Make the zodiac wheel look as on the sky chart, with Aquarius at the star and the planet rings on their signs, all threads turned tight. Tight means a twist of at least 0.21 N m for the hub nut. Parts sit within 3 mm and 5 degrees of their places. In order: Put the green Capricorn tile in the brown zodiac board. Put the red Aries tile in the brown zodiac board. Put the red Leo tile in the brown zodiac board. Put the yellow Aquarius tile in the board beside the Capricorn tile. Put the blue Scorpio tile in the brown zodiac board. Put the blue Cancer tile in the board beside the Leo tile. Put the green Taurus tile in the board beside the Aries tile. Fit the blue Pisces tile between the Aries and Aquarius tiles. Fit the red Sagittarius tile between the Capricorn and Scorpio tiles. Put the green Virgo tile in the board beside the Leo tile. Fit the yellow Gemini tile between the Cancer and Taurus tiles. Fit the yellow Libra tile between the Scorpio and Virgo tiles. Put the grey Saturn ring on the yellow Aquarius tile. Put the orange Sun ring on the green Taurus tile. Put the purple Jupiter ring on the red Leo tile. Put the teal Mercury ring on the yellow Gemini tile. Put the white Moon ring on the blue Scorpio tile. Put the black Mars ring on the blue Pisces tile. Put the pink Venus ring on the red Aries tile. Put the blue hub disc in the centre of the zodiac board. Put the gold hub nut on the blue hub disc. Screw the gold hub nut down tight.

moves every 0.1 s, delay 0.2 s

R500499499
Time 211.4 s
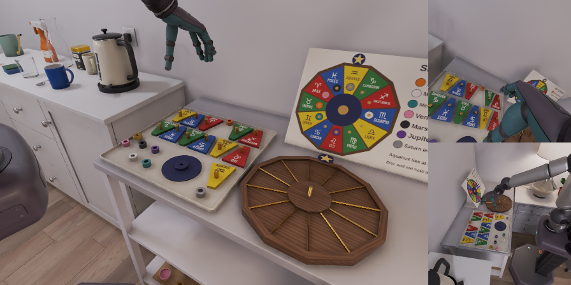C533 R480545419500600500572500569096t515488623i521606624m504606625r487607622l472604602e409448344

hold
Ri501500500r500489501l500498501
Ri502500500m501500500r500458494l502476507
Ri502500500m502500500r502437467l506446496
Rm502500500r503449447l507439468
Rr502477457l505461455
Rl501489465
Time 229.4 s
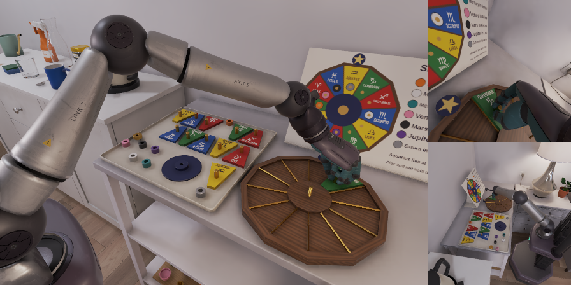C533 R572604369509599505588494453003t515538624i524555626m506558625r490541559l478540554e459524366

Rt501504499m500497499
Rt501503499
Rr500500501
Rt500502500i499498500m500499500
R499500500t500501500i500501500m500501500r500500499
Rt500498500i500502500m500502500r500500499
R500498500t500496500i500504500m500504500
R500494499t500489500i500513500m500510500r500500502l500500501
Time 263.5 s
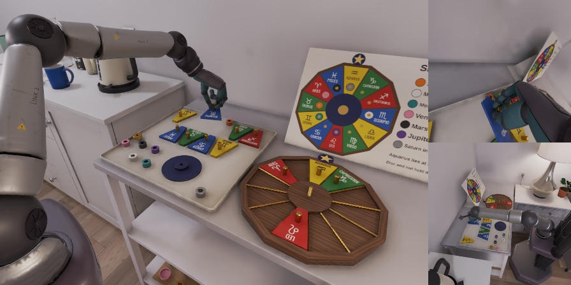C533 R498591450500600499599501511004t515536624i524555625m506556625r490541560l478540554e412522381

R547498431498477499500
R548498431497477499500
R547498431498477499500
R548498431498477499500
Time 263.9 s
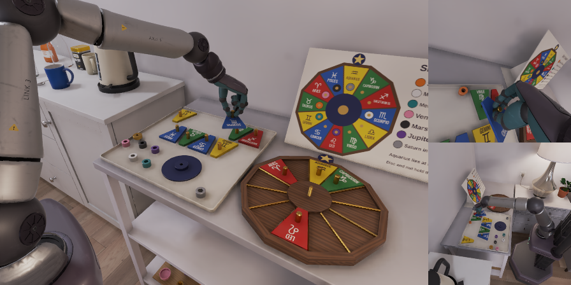C533 R513590428500600496594501534004t515536624i524555625m506556625r490541560l478540554e422509367

R548498431498478499500
R548498431498478498500
R548498431498477498500e542498456
R548498430498477498500
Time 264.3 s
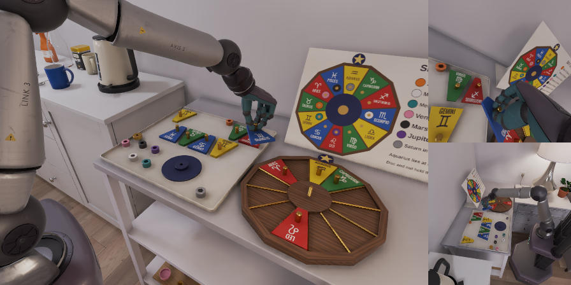C533 R529590407502600494582502556004t515536624i524555625m506556625r490541560l478540554e436503351

R548499430498477498500
R548499430498477498500
R548499430499477498500
R548499430499477498500
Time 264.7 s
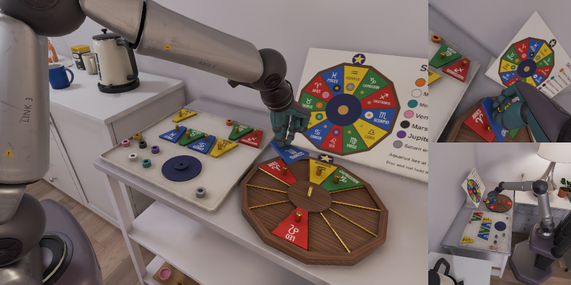C533 R546589382506599492564503577004t515536624i524555625m506556625r490541560l478540554e453503334

R547503430499477498500
R546509433499478498500
R538518444499482498500
R528525458500487499500
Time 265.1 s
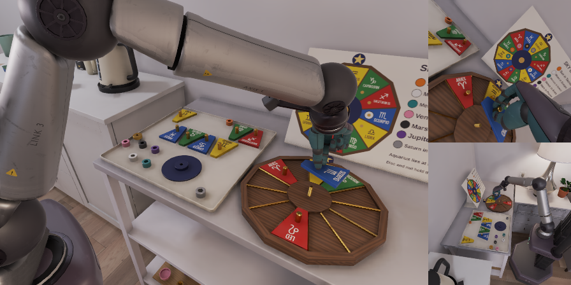C533 R561590360510599492542503591004t515536624i524555625m506556625r490541560l478540554e467510323

R516526475500492499500
R507522487
R502514495
R499507499t500505498r500501499l500500499
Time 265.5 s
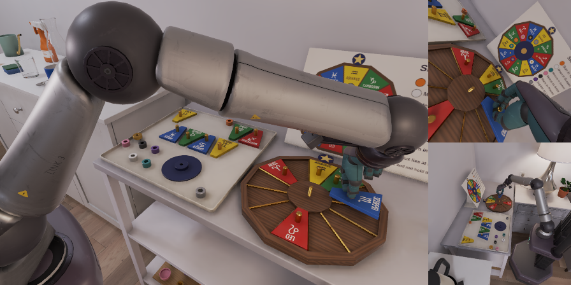C533 R571597347512599493529503596004t515536624i524555625m506556625r490541560l478540554e477518317

hold
Rt500504499i499497499
Rl501500500
Rr500500501l501500501
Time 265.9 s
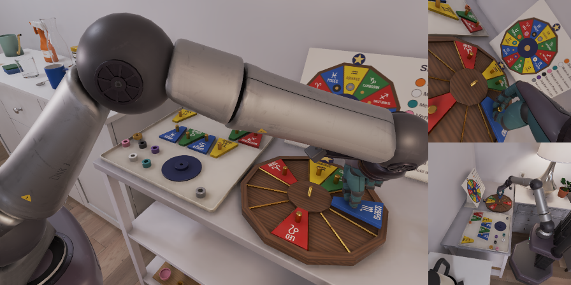C533 R571600346512599493528503596004t515537624i524555625m506556625r490541559l478540553e477519316

Ri500498499
hold
hold
R499499501
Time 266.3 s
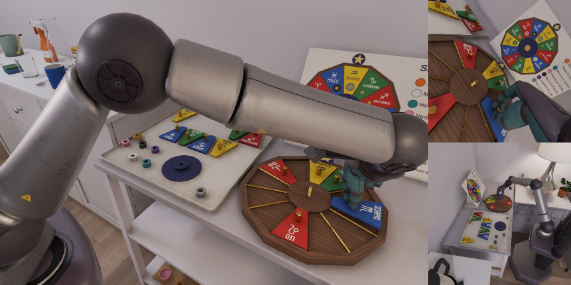C533 R571600346512599493528503596004t515536624i524555625m506556625r490542560l479540554e477519316

hold
hold
R499502500499501497500
R499505500499501495500t500505499r500500499
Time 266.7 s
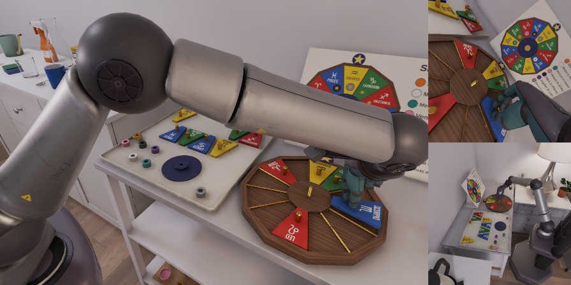C533 R571600347512599493528503596004t515536624i524555625m506556625r490542560l479540554e477519317

R499507500l500500499
R499507500499501497500
R498505500500501500500
R497504501501500501500
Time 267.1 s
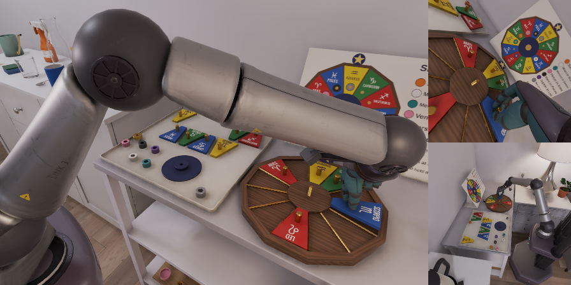C533 R571602347516598492529503596004t515536624i524555625m506556625r490542559l479540554e476518316

R497503501502500504500
R498504500503500506500
R500504500504500507500
R500503499504500506500t502506498
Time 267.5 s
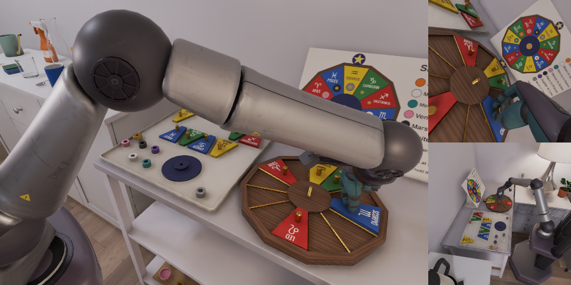C533 R571603347514599493530503595004t514536625i524554625m506556625r490541559l479540553e477519316

R500502499
hold
hold
hold
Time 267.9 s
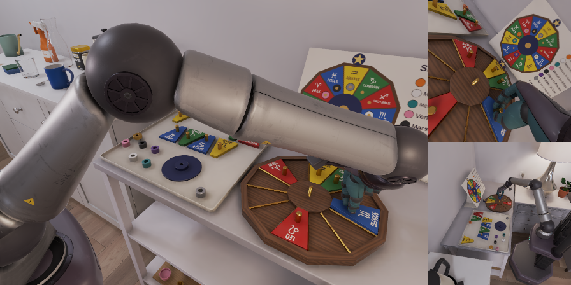C533 R571604347509600496530501596004t514536624i524554624m506557625r490541559l479540553e480521315

Rt501504499
Ri499499500r499500501l500500501
R499499500t501502499i500499500m500498499
R499500500t500501500i501500500m500499500r501500500l500500499
R499499500t500498500i500502500m500502500r501500499l500500499
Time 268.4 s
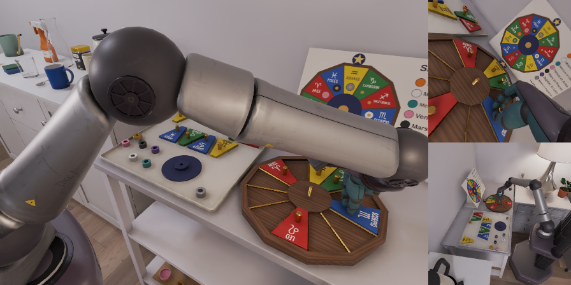C533 R571605347508600497530501596004t515536624i524554625m506557625r490541559l478540554e480521315

R499497500t500496500i500505500m500505500
R499493500t500490500i501512500m500511500r500500502l500500502
R499487500t500492500i500511500m500509500r499500503l501499504
R497482501t500495500m500505500r499500504e496495505
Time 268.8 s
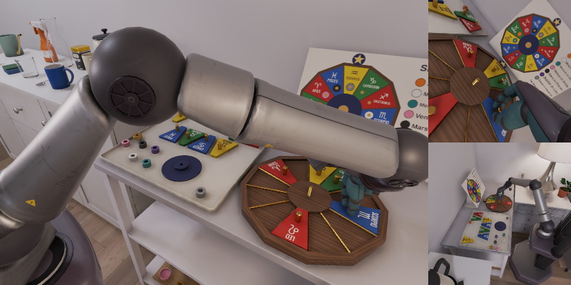C533 R571604347508600497530501596011t515533624i524557625m506560626r491541559l478540553e480521315

R495479504500500501500r499500503l501499504e493493506
R487478511r500500502l500500502e488487508
R475479522r500500502l500500502e480480510
R462482534501500501500e471474513
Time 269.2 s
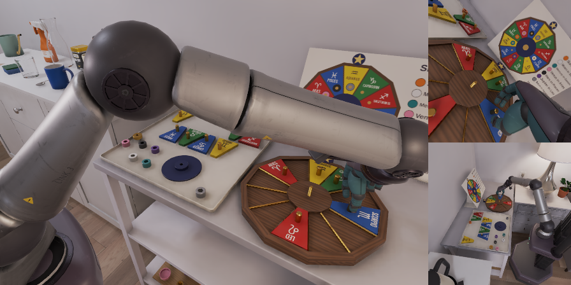C533 R571600347508600497530501596026t515526624i524567625m506568626r490541563l479539557e479520316

R451486545e465471515
R444491551501500502500r500499501
R441495555
R439497556501499502500r500499501
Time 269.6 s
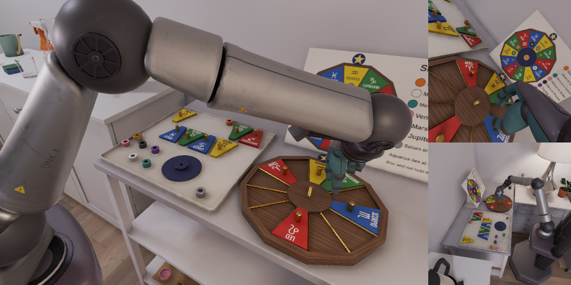C533 R559594358507600497529501596026t515526624i524567625m506568626r490541565l479539559e467510321

R439498556501499502500
R439499556
R440499556501500502500
R439499556
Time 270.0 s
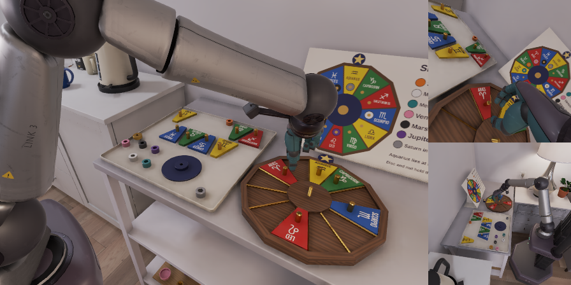C533 R540593376505600498529500596026t515526624i524567625m506568626r490540566l479539559e456503325

R440499555501500502500
R439499555
R440500556501499502500
R439500556
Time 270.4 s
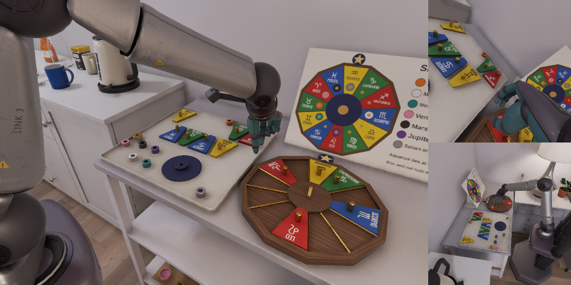C533 R523593393503600499529500596026t515526624i524567625m506568626r490540566l479539559e449500328

R440501555501499502500
R444503551
R451506544501500502500
R463508534
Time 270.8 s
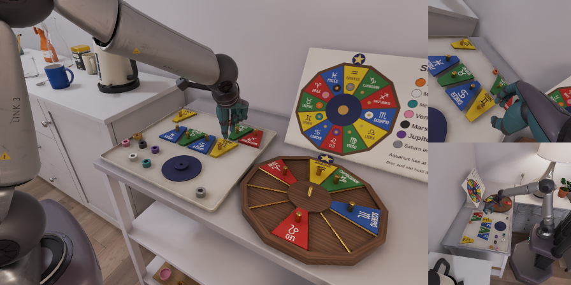C533 R502594413501600500528500596026t515526624i524567625m506568626r490540566l479539559e441498334

R476511521
R487510511
R494507504
hold
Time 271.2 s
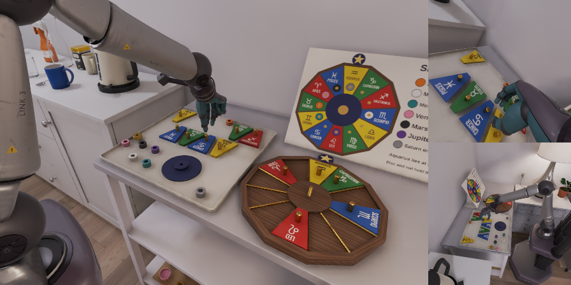C533 R491596423500600500528500596026t515526624i524567625m506568626r490540566l479539559e439499337

hold
hold
hold
hold
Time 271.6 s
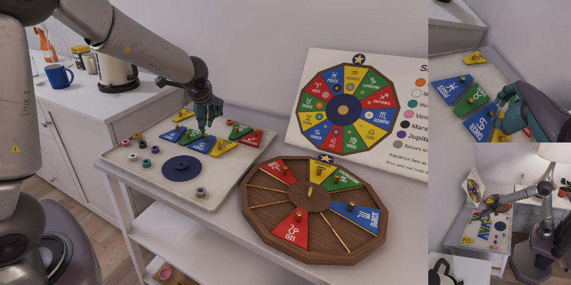C533 R490598425499600500528500596026t515526624i524567625m506568626r490540566l479539559e439499338

hold
R501499499
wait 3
R501508498t500505500i500497501m500494500
R501516497
R501523497499500499500t500505500i500496500m500494500
R501523498t500504500i500494500m500494500
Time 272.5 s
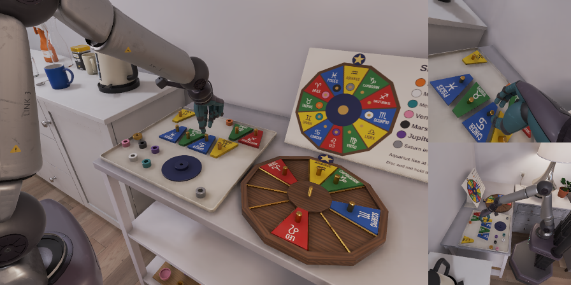C533 R490600425499600500528500596019t515530624i524565626m506563626r490540566l479539559e441500339

R500520498t500504500i500494500m500494500
R500514498500500500500t500504500i500494500m500494500
R500508498t500505500i500493500m500494500
Rt500505500i500494500m500494500
